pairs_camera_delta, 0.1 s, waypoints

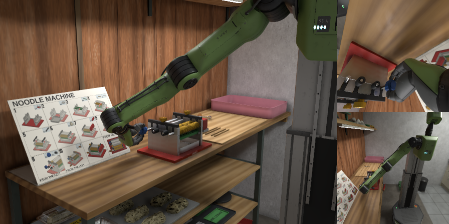R -107 74 1307, 50 -26 83, -28 86 43, 28, tips 15 25 124, 24 68 125, 6 69 125, -10 43 56. Base. Camera 469, 0 -98 -22

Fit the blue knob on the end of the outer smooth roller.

position x=+1 y=+6 z=+2 rotation rx=-0.2 ry=-0.5 rz=+0.6 grip=-15 thumb thumb_x=+1 thumb_y=+17 thumb_z=-5 index index_x=-1 index_y=-8 index_z=-2 middle middle_x=-1 middle_y=-9 middle_z=-3 ring ring_x=+0 ring_y=-1 ring_z=+1 | base forward=+0 left=+0 turn_left=+0.0
